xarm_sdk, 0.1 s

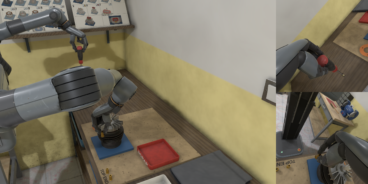R 438 -86 186, 0 0 -100, -72 69 0, 0, tips 17 37 123, 24 57 124, 6 45 64, -13 42 57. L 499 447 398, 0 0 -100, -94 34 0, 20, tips 16 -28 123, 25 -68 125, 6 -61 123, -14 -43 57. Base. Camera 223 -862 738, 40 81 -43, 89 -45 -2
right.set_servo_cartesian([438.4, -86.1, 185.8, 180.0, 0.0, -133.8])
right.set_gripper_position(0)
right.move_thumb(16.5, 37.2, 123.4)
right.move_index(24.4, 57.3, 124.3)
right.move_middle(5.6, 44.6, 63.9)
right.move_ring(-13.5, 42.1, 56.7)
left.set_servo_cartesian([499.2, 447.2, 398.1, 179.8, 0.1, -110.0])
left.set_gripper_position(176)
left.move_thumb(16.4, -27.8, 123.3)
left.move_index(25.4, -67.7, 125.0)
left.move_middle(5.6, -60.7, 123.3)
left.move_ring(-13.6, -43.1, 56.7)
base.move(0.0, 0.0, 0.0)

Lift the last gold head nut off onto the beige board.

right.set_servo_cartesian([435.7, -94.2, 153.7, 180.0, 0.0, -155.3])
right.move_thumb(19.0, 47.6, 120.2)
right.move_index(23.5, 48.1, 120.8)
right.move_middle(5.6, 44.6, 63.8)
right.move_ring(-13.3, 41.7, 56.9)
left.set_servo_cartesian([499.0, 447.3, 398.4, 179.8, 0.2, -110.0])
left.set_gripper_position(44)
left.move_thumb(19.1, -41.6, 119.8)
left.move_index(24.4, -54.8, 121.0)
left.move_middle(5.6, -58.8, 122.4)
left.move_ring(-13.5, -43.2, 56.7)
